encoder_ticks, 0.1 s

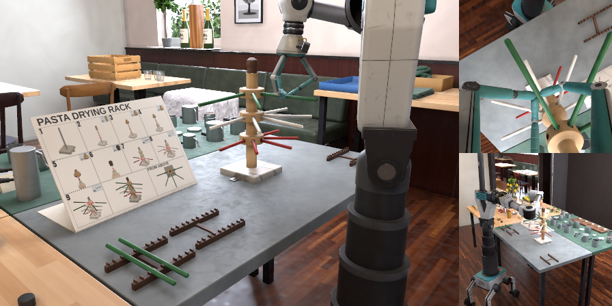R joints 113 111 -101 133 -89 97 -163, 254 -399 248, 6 5 -100, 99 10 7, 7, tips 0 -7 167, 14 8 168, -6 2 167. Torso joints 367. Base. Camera 81 817 470, 26 -92 -29, -96 -27 -1
3334,3317,894,3564,1035,3153,192,7,0,-7,167,14,8,168,-6,2,167,367,0,0,2048

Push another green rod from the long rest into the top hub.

3357,3314,895,3566,1047,3176,201,10,0,-9,167,16,9,167,-8,3,166,368,0,0,2048
